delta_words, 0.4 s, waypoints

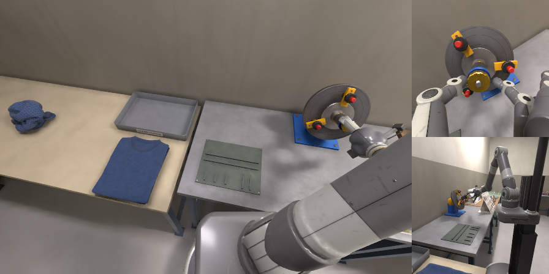R 571 578 468, 19 43 89, 73 55 -42, 55, tips 0 -40 176, 30 124 157, 0 37 178, -30 125 157. Base. Head 0 54. Camera 1693, 0 81 59, 100 0 0

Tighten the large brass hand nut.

R up 1 tipnear 8 ccw 19 tipright 40 close 1t500501500i500500500m500499500r500499500 B500500500
